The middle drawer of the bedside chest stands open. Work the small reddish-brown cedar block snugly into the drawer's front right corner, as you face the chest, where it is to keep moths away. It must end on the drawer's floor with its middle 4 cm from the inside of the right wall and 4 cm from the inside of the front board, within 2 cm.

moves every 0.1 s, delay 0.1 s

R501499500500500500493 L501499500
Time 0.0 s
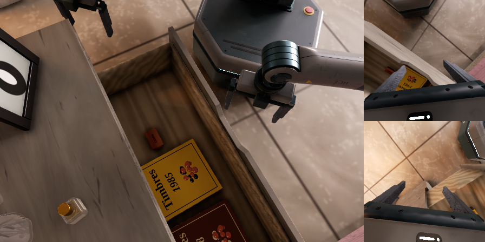C570 R427700406500600500595500469128e422644490 L551696329500600500595500469128e636637332

R506498496
R514498489499501501485
R525499477497502501500
R536500466496503502486
R543503456495503502500
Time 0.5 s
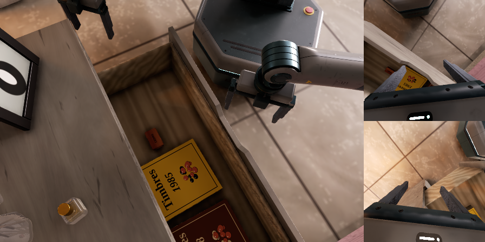C570 R431700402499600499595500468096e422645487 L552696329500600500595500469128e636637332

R548505450494503503485
R547509446494504503500
R546513444493504503486 L500499501
R543518442494504502500
R541521441494504502487
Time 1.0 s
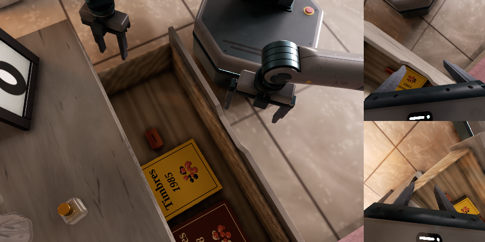C570 R449704382495600491593501463066e423656467 L551696329500600500595500469128e636637332

R538525441494504502500
R535528441493504503500
R532532442493503503500
R529535442493503503500e526526454
R527538443494503502500
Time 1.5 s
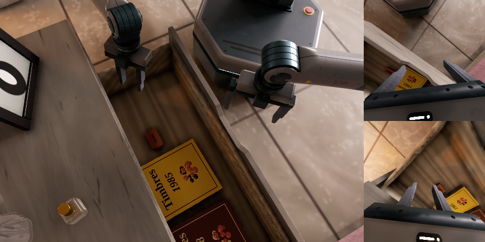C570 R462715358491598484591501458053e431669444 L551696329500600500595500469128e636637332

R524541443494504502500
R522543444494503502500
R519545445494503503500
R517545448494503503500
R515545451494503503500
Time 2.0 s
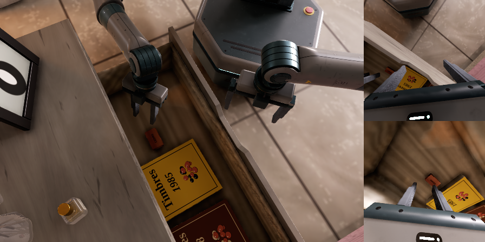C570 R471732336488597478589501454053e442678428 L551696329500600500595500469128e636637332

R512540458495503502500
R509532467496502502500
R505521478497501501500
hold
R501504495
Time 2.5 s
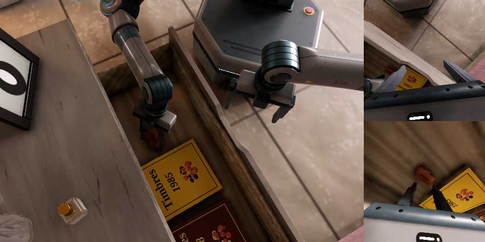C570 R475745322485595474587500451053e453686418 L551696329500600500595500469128e636637332

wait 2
R500499501
R500499501
R499504499
R498513495500499500500
R498521494500498500500
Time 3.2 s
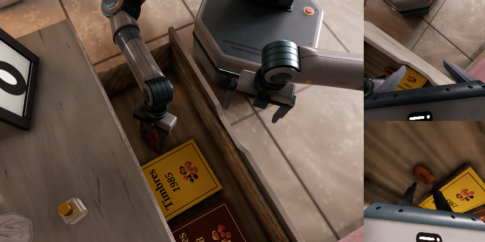C570 R475747321485595473587500452053e454687418 L551696329500600500595500469128e636637332

R498525494
R500520501500499500500e504506500
R503512510502500499500e499504504
R505505525505500497500e493501509
R508502541509500495500e489501515
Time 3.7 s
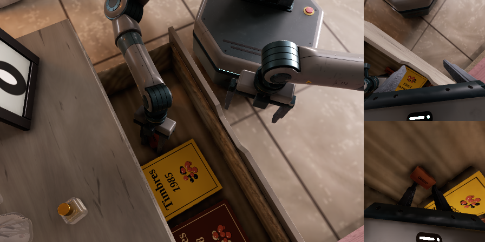C570 R475755321486595474588500453053e455689418 L551696329500600500595500469128e636637332

R510501555513500493500e486501520
R511501565516501492500e484501523
R512501570518501491500
R512500572518501490500
R512499573519500490500
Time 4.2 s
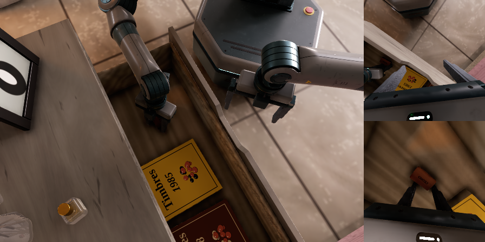C570 R479756343495600491588500452053e450689426 L551696329500600500595500469128e636637332

R512498573519500490500
R511497571519500490500
R511497567518501491500
R509497558516501492500
R508498549513500493500
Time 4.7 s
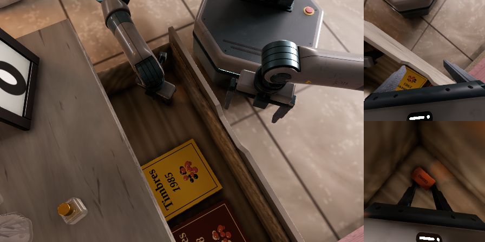C570 R484755370508599515588500452053e444690436 L551696329500600500595500469128e636637332

R506498536510500495500
R505498527507500496500
R503498517505500497500
R502498510
hold
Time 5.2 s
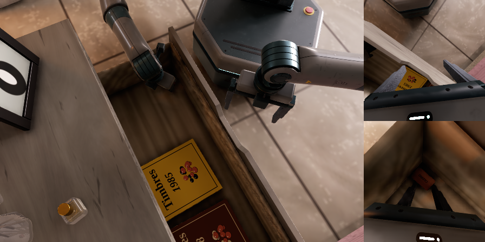C570 R486755382515595526587500452053e442691442 L551696329500600500595500469128e636637332

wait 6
R501498500
hold
hold
hold
R500498500
R498492496e499494494
R497484490499500501500e496485489
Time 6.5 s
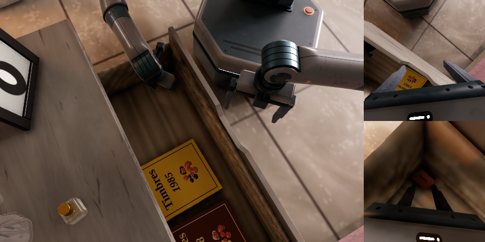C570 R486755383515595527588500452053e442691443 L551696329500600500595500469128e636637332

R498471484498500502500e493476484
R500459481496500503508e491469481
R500449480495500503500e488461480
R500442482494500503534e487458483
R498439485494500503500e487457486
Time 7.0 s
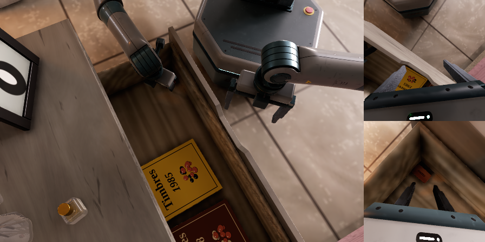C570 R485739376512597522588500452090e438678436 L551696329500600500595500469128e636637332

R496437488494500503532e487455490
R494439492494500503500e488459494
R494443495494500503506e489459496
R495454497e492468497
R496465498497501502500
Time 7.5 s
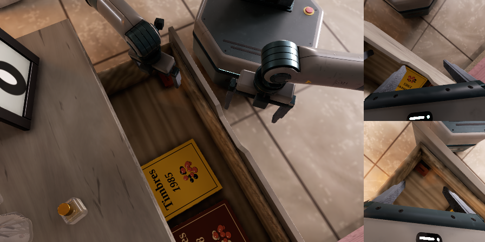C570 R483719372508599515588500452128e434665434 L551696329500600500595500469128e636637332

R498479499
hold
R500495500
hold
hold
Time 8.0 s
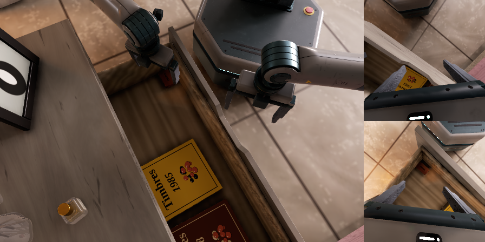C570 R482712372507599513587500451128e432658434 L551696329500600500595500469128e636637332

hold
hold
hold
hold
hold
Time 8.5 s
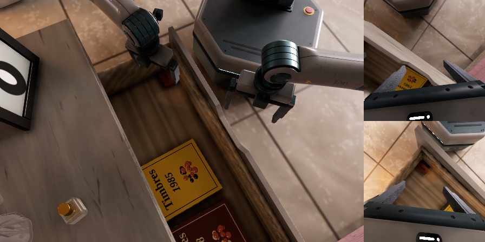C570 R482712372507599513587500451128e432658434 L551696329500600500595500469128e636637332

hold
hold
hold
hold
hold
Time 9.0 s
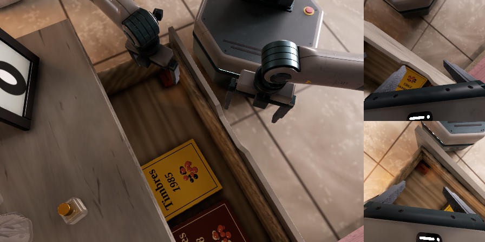C570 R482712372507599513587500451128e432658434 L551696329500600500595500469128e636637332

done
